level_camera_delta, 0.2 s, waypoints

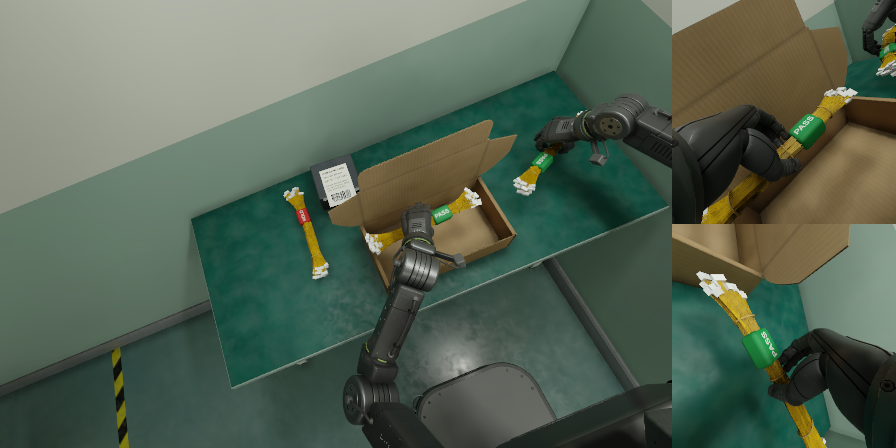R 405 888 544, 20 97 10, -88 13 46, 27, tips 11 19 104, 17 60 106, 4 57 106, -10 51 102, -23 53 91. L 86 860 357, 18 93 32, 6 32 -95, 27, tips 14 -20 104, 17 -62 105, 3 -56 105, -11 -53 102, -23 -55 92. Base. Camera 1002, -13 91 39, 99 14 0

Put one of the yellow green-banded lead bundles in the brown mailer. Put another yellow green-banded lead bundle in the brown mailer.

R500499500500500500485t504534487i500481495m500487495r500498499l500500500 L523516511490504495485t502470488i501519495m501511496r500501499l500500500 B500500500
